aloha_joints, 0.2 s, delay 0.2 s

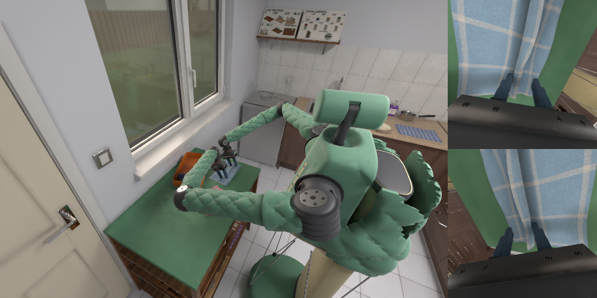R joints 77 61 -105 105 96 -84 -45, 600 -389 825, -44 3 -90, 90 -5 -44, 40. L joints 69 4 -95 81 95 -87 -15, 611 -236 825, -44 2 -90, -90 4 44, 41. Torso joints 752. Base. Camera 178 721 1824, 34 -74 -58, -90 -43 2
[1.210, 0.065, -1.657, 1.418, 1.665, -1.518, -0.270, 0.37, 1.337, 1.073, -1.828, 1.829, 1.674, -1.460, -0.784, 0.36, 0.752, 0.000, 0.000, 0.000]

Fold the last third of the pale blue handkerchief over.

[1.295, 0.086, -1.652, 1.505, 1.601, -1.501, -0.200, 0.38, 1.393, 1.122, -1.784, 1.909, 1.603, -1.445, -0.739, 0.38, 0.753, 0.001, 0.000, 0.000]
